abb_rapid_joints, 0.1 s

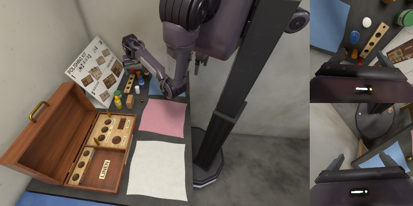R joints -60 23 -16 142 15 -78 13, 153 -190 933, 0 0 -100, 0 100 0, 110. L joints 3 -4 -17 99 2 -95 -21, 473 83 941, 12 -8 -99, 58 81 0, 99. Torso joints 885. Base. Camera -152 604 1508, 45 -50 -74, -77 -63 -5
T_ROB_R: MoveAbsJ [-60.4,23.1,-16.0,141.7,14.9,-78.4,13.1], vmax, fine, tool0;
T_ROB_R: g_MoveTo 110.0;
T_ROB_L: MoveAbsJ [3.1,-3.6,-16.8,98.8,2.3,-94.8,-20.9], vmax, fine, tool0;
T_ROB_L: g_MoveTo 99.0;
Set_torso [885.5];
Set_base [0.0,0.0,0.0];

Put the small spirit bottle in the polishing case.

T_ROB_R: MoveAbsJ [-60.4,23.1,-15.9,141.7,14.8,-78.4,13.1], vmax, fine, tool0;
T_ROB_L: MoveAbsJ [3.3,-3.4,-17.6,98.7,2.8,-96.1,-23.5], vmax, fine, tool0;
T_ROB_L: g_MoveTo 86.0;
Set_base [-0.1,0.0,0.0];
